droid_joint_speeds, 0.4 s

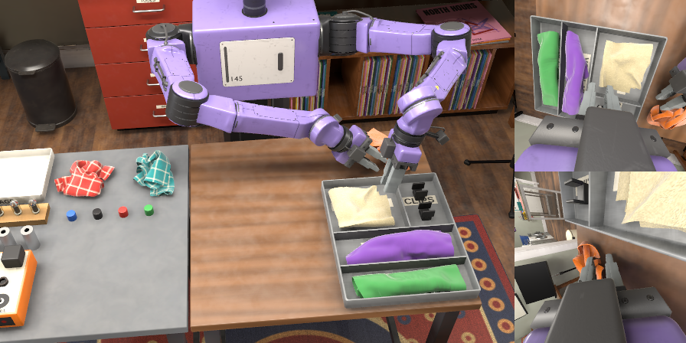R joints 96 -7 73 89 -87 -26 94, 358 297 30, 3 77 -64, 25 -62 -74, 22. L joints 112 60 78 96 -43 -98 -26, 539 272 142, 17 -22 -96, -99 0 -17, 19. Torso joints 616. Base. Camera 1461 -80 1177, -69 4 -72, 8 100 -2

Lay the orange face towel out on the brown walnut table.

[-0.03, -0.05, 0.00, -0.09, 0.04, 0.00, -0.02, 0.77, 0.00, 0.00, 0.00, 0.00, 0.00, 0.00, 0.00, 0.79, 0.000, 0.000, 0.000, 0.000]
